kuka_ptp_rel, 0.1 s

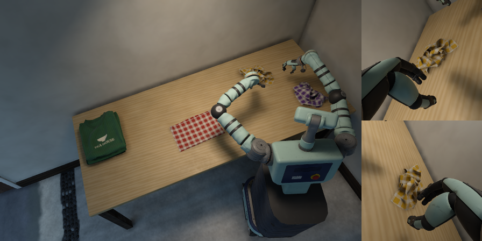R joints 99 35 -44 47 109 -89 5, 718 -94 981, 0 0 -100, 64 77 0, 35, tips 12 16 104, 18 63 105, 3 63 105. L joints 101 67 -66 98 100 -82 66, 621 169 982, 0 0 -100, -96 27 0, 36, tips 12 -15 105, 18 -64 105, 3 -64 105. Torso joints 144. Base. Camera -452 547 2394, 51 7 -86, -3 -100 -9

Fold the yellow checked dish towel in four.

R: PTP_REL {A1 -0.45, A2 0.79, A3 1.61, A4 2.96, A5 -1.09, A6 -1.04, A7 1.93}
R: GRIP(34.8)
L: PTP_REL {A1 0.19, A2 0.89, A3 1.17, A4 1.77, A5 -0.07, A6 -1.01, A7 1.26}
L: GRIP(36.3)
SET_torso({t1 -10.1})
